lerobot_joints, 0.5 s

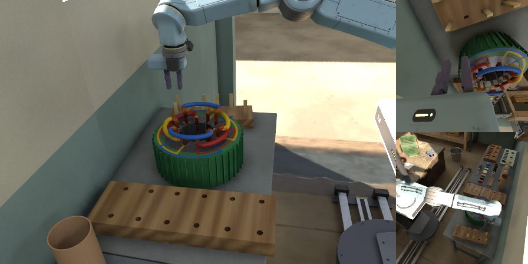R joints 7 66 36 41 -61 95 -107, 764 47 169, 2 0 -100, -100 -8 -2, 22. Torso joints 536. Base. Camera 471 864 561, 24 -80 -55, -97 -24 -8
{"j1.pos": 6.6, "j2.pos": 65.7, "j3.pos": 35.5, "j4.pos": 40.9, "j5.pos": -61.4, "j6.pos": 94.5, "j7.pos": -106.9, "grip.pos": 30, "t1.pos": 535.7, "forward.pos": 0.0, "left.pos": 0.0, "turn_left.pos": 0.0}

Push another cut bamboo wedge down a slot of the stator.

{"j1.pos": 7.8, "j2.pos": 71.9, "j3.pos": 34.4, "j4.pos": 34.3, "j5.pos": -61.4, "j6.pos": 93.6, "j7.pos": -115.3, "grip.pos": 30, "t1.pos": 535.7, "forward.pos": 0.0, "left.pos": 0.1, "turn_left.pos": 0.0}
